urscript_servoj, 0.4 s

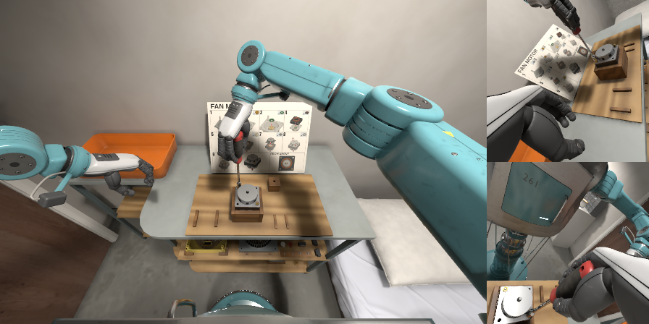R joints 97 3 -82 54 124 -98 -82, 460 18 265, -5 -5 -100, -76 65 1, 18, tips 15 29 124, 23 62 125, 7 62 124. L joints 119 86 -118 130 85 -48 5, 398 287 202, -1 -1 -100, -76 64 0, 31, tips 15 -24 124, 24 -70 125, 6 -70 125. Torso joints 321. Base. Head 0 47. Camera 143 0 576, 68 0 -73, 0 -100 0
servoj([1.6999, 0.0442, -1.4375, 0.9387, 2.1644, -1.7064, -1.4391]) # right
rq_move(207) # right
set_thumb([0.015, 0.029, 0.124]) # right
set_index([0.023, 0.062, 0.125]) # right
set_middle([0.007, 0.062, 0.124]) # right
servoj([2.0699, 1.4949, -2.0570, 2.2711, 1.4791, -0.8310, 0.0937]) # left
rq_move(173) # left
set_thumb([0.015, -0.024, 0.124]) # left
set_index([0.024, -0.070, 0.125]) # left
set_middle([0.006, -0.070, 0.125]) # left
set_torso([0.321])
set_base([0.000, 0.000, 0.0000])
set_head([-0.0003, 0.8228])

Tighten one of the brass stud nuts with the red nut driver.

servoj([1.6721, 0.2433, -1.4319, 1.2650, 2.0825, -1.3724, -0.9657]) # right
rq_move(247) # right
set_thumb([0.017, 0.042, 0.121]) # right
set_index([0.022, 0.054, 0.123]) # right
set_middle([0.006, 0.056, 0.122]) # right
servoj([2.0691, 1.4956, -2.0575, 2.2669, 1.4833, -0.8294, 0.0873]) # left
rq_move(174) # left
set_base([0.000, 0.000, -0.0001])
set_head([0.0019, 0.8241])
